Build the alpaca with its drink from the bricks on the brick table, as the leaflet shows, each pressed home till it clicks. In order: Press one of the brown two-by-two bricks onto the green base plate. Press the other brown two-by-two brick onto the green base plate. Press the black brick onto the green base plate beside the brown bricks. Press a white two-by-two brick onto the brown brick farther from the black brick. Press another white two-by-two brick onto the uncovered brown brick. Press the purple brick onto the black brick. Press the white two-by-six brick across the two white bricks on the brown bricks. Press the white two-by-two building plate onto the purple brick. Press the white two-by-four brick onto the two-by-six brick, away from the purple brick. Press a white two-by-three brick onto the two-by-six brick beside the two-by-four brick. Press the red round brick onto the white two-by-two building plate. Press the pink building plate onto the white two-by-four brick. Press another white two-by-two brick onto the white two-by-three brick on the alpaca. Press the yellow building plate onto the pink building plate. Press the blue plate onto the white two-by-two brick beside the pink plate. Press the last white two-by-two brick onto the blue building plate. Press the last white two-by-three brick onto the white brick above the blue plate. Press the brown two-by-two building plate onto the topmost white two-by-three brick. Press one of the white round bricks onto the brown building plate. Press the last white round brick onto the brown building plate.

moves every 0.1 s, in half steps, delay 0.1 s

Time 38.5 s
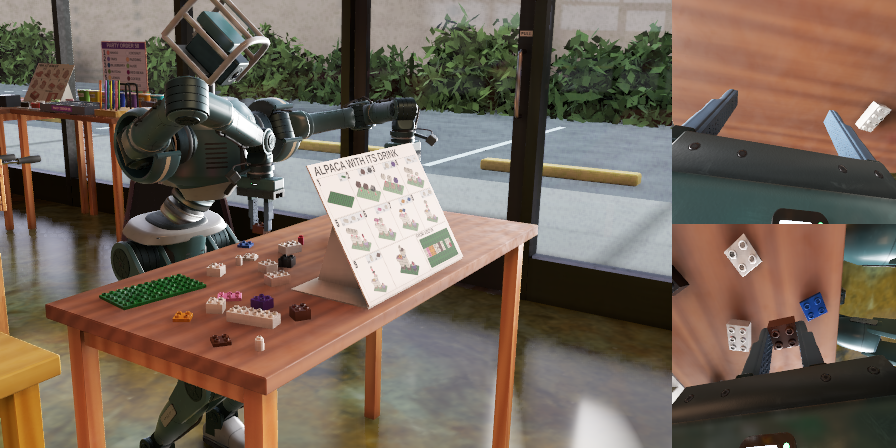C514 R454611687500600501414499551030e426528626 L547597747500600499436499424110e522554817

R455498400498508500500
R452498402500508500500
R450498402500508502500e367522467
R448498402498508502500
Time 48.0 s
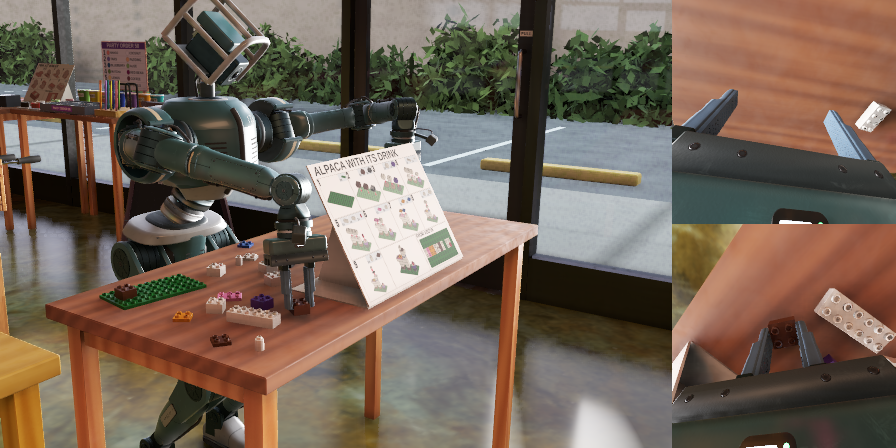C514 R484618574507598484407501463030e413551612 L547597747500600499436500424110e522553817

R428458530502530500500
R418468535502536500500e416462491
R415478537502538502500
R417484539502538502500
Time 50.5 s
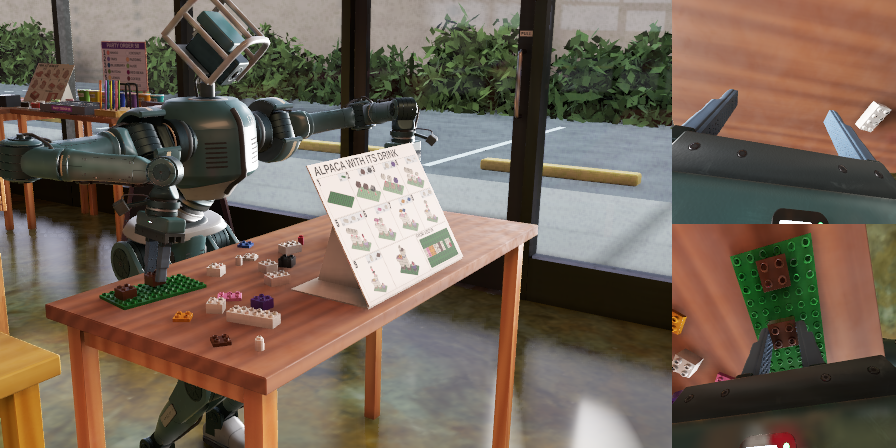C514 R409616606488598488428500570030e342558620 L547597747500600499436500424110e522553817

R498508502
R500508500
R500508500
R500508500
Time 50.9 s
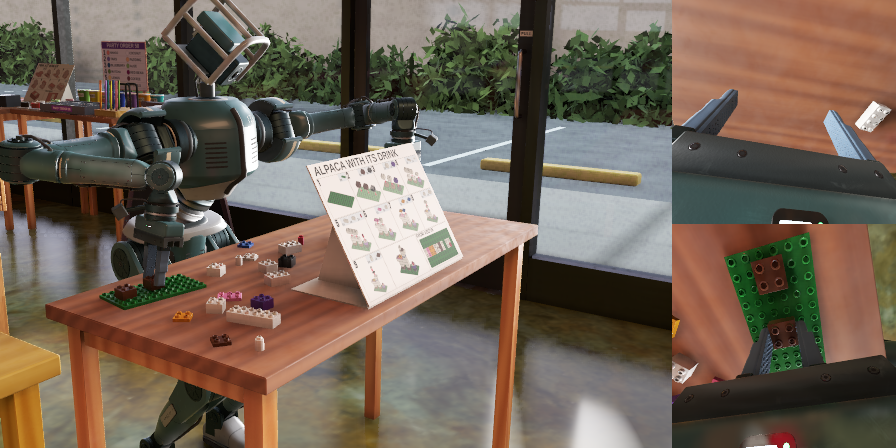C514 R409618606488598488428500570030e341558621 L547597747500600499436500424110e522553817

R500508500
R500512500
R500518500
R500518500
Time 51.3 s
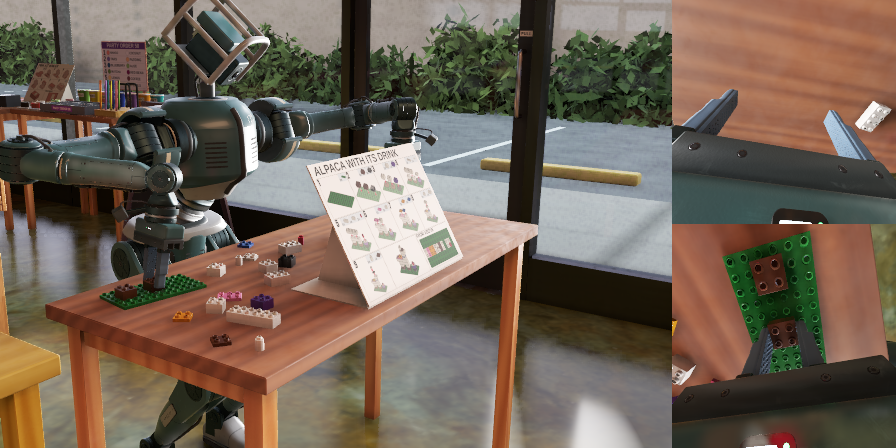C514 R409619606488598487428500570030e341558620 L547597747500600499436499424110e522553817

R500522500
hold
hold
R500512500
R500504500502500498510
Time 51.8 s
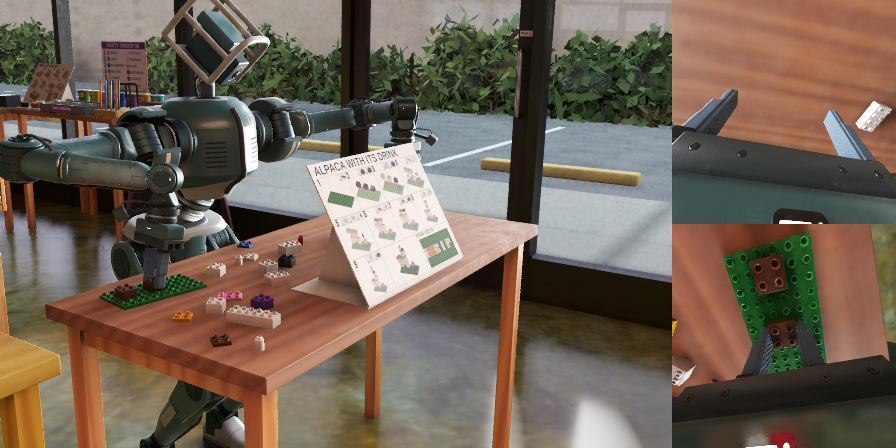C514 R409620606487598487428500570030e341558620 L547597747500600499436499424110e522553817

R500502500
R500500500
hold
hold
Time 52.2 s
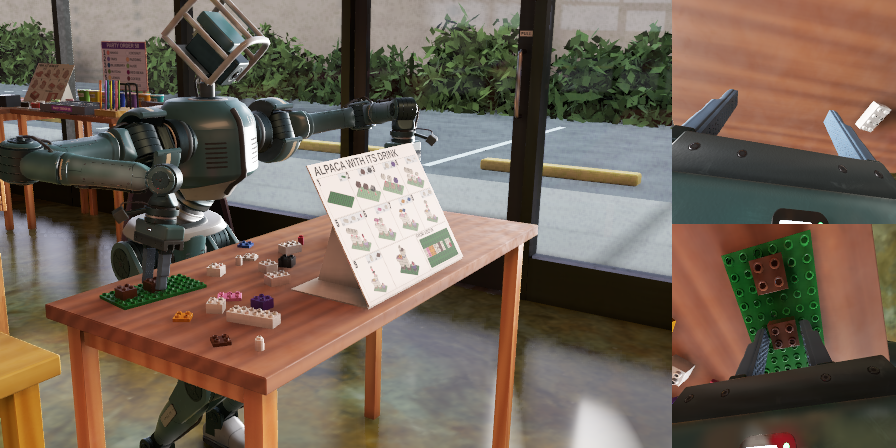C514 R409620606488598488428500570040e341559620 L547597747500600499436500424110e522553817

hold
R500488500
R504474502
R519462514502496500500
R539456528502492498507
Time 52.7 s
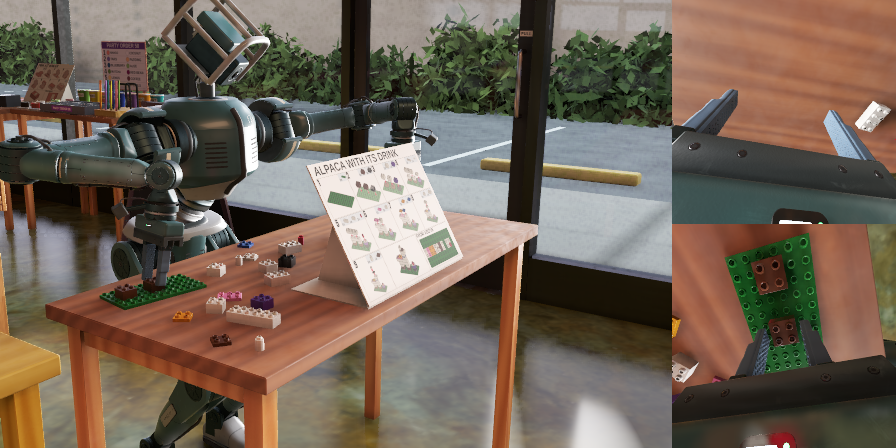C514 R409617606488598487428500570040e341558620 L547597747500600499436500424110e522553817

R564464543502490496500
R580476557504486496500
R586488564506482497500
R588492564507480495500
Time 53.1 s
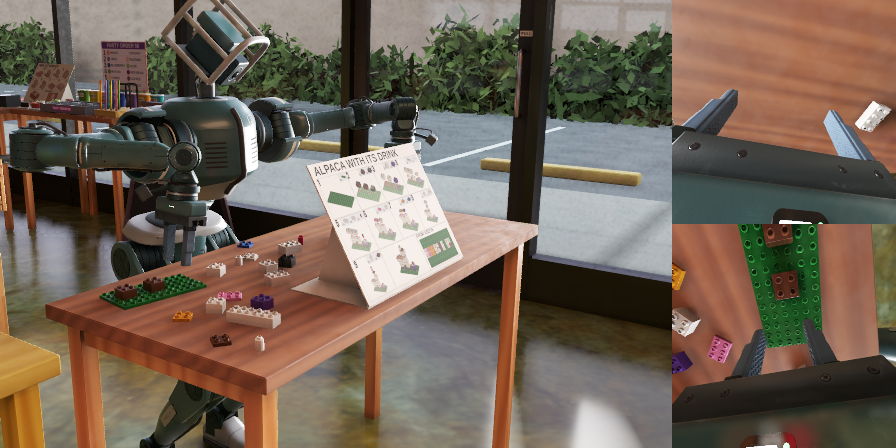C514 R422609615491599489423500564047e352550615 L547597747500600499436500424110e522553817

R588494564507478495500
R589496566509478495500
R590498564509478495500
R588500562507480495500
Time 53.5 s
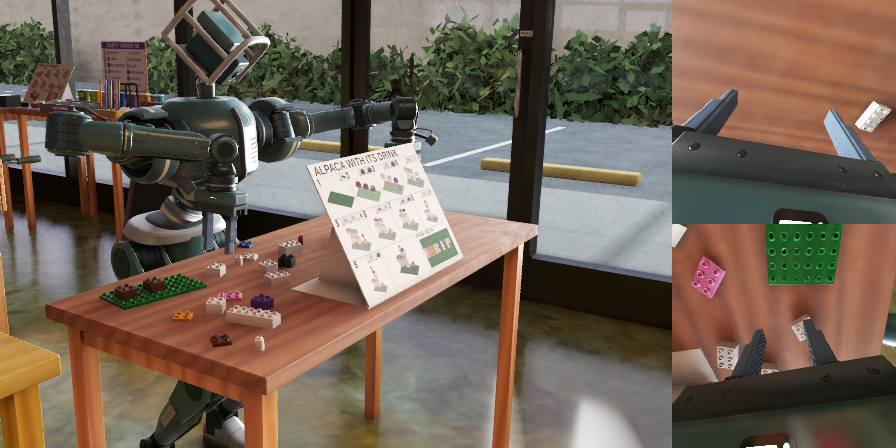C514 R441608630495600493413499550047e373542609 L547597747500600499436500424110e522553817

R590502564506480497500
R588504564506480497500e603486511
R584508561506482497500e597492517
R573512552506486497500e584502519
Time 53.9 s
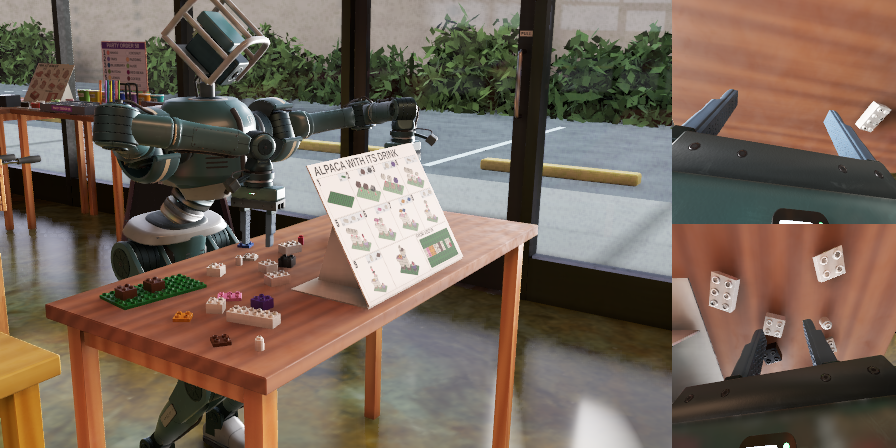C514 R460608645498600497407499536047e397539610 L547597747500600499436500424110e522553817

R554518538504490496500
R534520524502494498500
R515518512
R504514502
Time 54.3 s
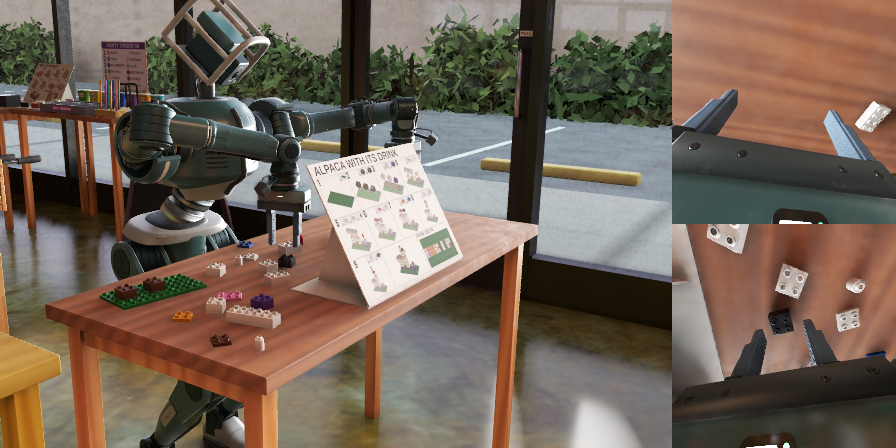C514 R472612654499600501404499528047e411540614 L547597747500600499436500424110e522553817

R500508498
hold
hold
hold
